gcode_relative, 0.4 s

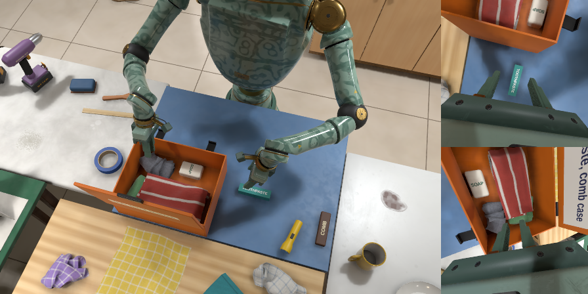R 558 -175 210, 33 11 -94, 93 11 34, 22. L 501 167 163, 10 -32 -94, -99 -14 -6, 60. Base. Camera 1025 304 1368, -43 -20 -88, -38 92 -2

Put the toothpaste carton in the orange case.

T2 G91 G1 X-10.5 Y37.2 Z-36.7 A-2.9 B2.2 C-0.1 S60.2
